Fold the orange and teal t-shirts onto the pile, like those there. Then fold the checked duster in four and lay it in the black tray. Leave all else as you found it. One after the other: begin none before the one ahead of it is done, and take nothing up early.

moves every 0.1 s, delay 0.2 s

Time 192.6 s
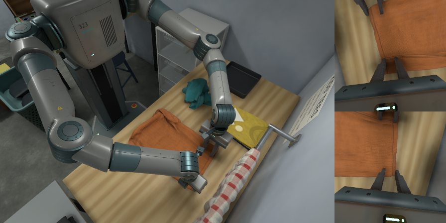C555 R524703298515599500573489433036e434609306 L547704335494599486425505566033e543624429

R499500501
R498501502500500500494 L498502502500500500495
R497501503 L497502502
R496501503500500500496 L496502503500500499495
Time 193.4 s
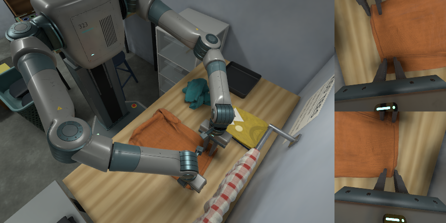C555 R524704298515599500573489433026e433609306 L546704335495599486425505566023e543624429

R496502504 L496502504500500500500
R496501503500500500495 L497502503500500500496
R496502503 L496502504
R497502503500500500495 L496502503500500500495
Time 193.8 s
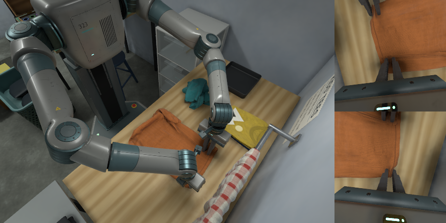C555 R523704299515599500573489433015e432608305 L545704336495599486425506566014e544625430

R497501503500500500495 L496502503500500500495
hold
L498502502
hold
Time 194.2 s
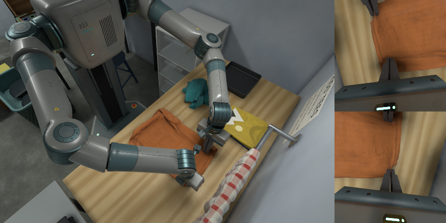C555 R522704300515599500573489433005e432608305 L545704337495599486425506566002e544625431

R498502501500500500490 L499503502
hold
R498501501 L499502502
hold
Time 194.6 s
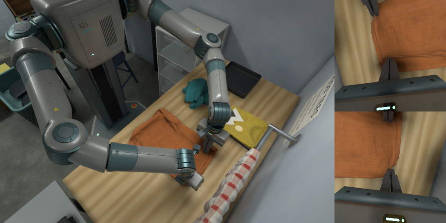C555 R522704300515599500573489433004e431608305 L545704337495599485425506566002e545625431

hold
R499502501 L499503502
hold
R499501501
L499502502
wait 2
L499503501
hold
R499502501
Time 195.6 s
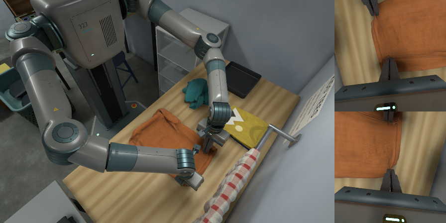C555 R522704300515599500573489433004e431608305 L545704337495599485425506566002e545625431

L499502502
R499501501
hold
hold
L499503502
hold
hold
L499502502
R499502501
hold
R499501501 L499503502
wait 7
R499502501 L499502502
hold
R499501501 L499503502
hold
hold
hold
hold
L499502502
hold
R499502501 L499503502
hold
R499501501
hold
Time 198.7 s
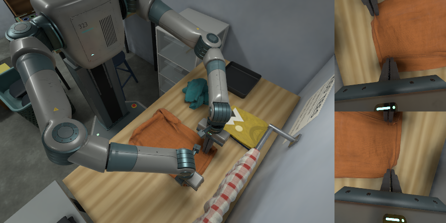C555 R522704300515599500573489433004e431608305 L545704337495599485425506566002e545625431

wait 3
L499502502
hold
hold
R494495504 L498496505500504500500
R490488506501500501500 L496489508501507500500
R486481508 L496482511500510499500
R486477509 L495478511500511499500
R485477509501499501500 L495477512500511499500
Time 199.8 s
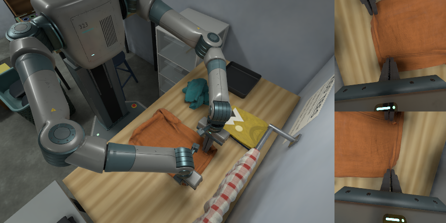C555 R520702301515599501573490433004e430607304 L544703338494599486429505570002e545625432

R485478509 L494478511501512500500
R485479508 L495479511500512499500
R485479508501500501500 L495480511500514499500
R485478509 L494479512500515499500
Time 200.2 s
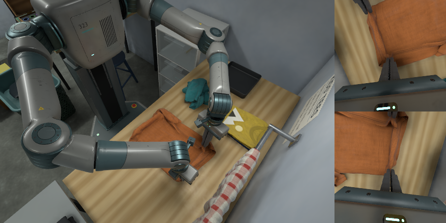C555 R515695304514599502574491433004e425602301 L543695342494599487439506579002e548621436

R485479509501500502500 L493479513500516499500
R485479509 L492479514500517499500e506487506
R485479508 L492479514500518498500
R484479508500500502500 L492479514500518498500
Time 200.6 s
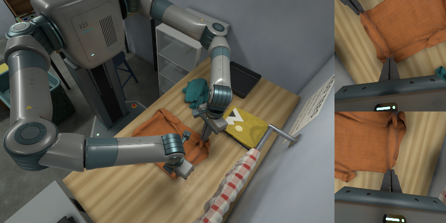C555 R510688307513599503574492433004e420597298 L541688346493599488454507589002e551618439

R485479508 L490480515500519498500
R484479509501500502500 L490479515500520498500
R484479509 L490479515500522498500
R484478509501500502500 L490479516501522498500
